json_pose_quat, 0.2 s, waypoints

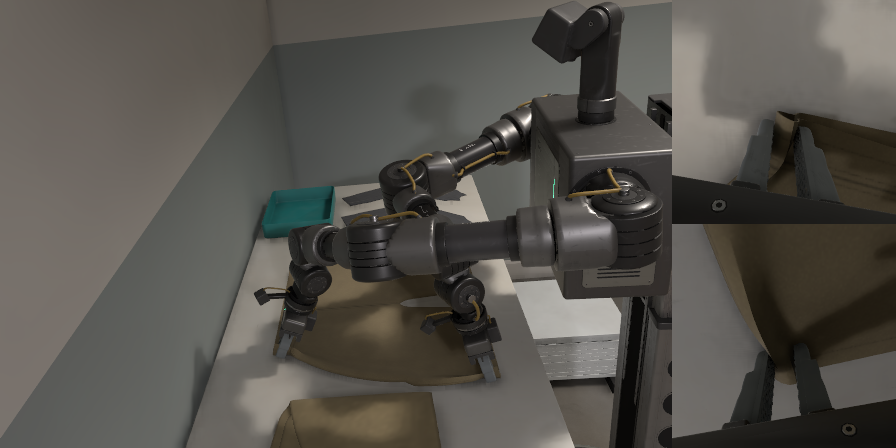R 256 122 16, -25 -4 -97, 5 -100 3, 19. L 691 26 17, 42 -2 -91, 5 -100 4, 19. Base. Camera 365 1159 867, 14 -89 -43, -99 -9 -11
{"right": {"position": [0.256, 0.122, 0.016], "rotation": [0.019, 0.991, 0.023, -0.128], "gripper": 0.019}, "left": {"position": [0.691, 0.026, 0.017], "rotation": [0.016, 0.976, 0.027, 0.217], "gripper": 0.019}, "base": [0.000, 0.000, 0.000]}

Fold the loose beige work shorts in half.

{"right": {"position": [0.257, 0.121, 0.014], "rotation": [0.020, 0.991, 0.023, -0.128], "gripper": 0.013}, "left": {"position": [0.692, 0.026, 0.014], "rotation": [0.011, 0.976, 0.026, 0.216], "gripper": 0.013}}
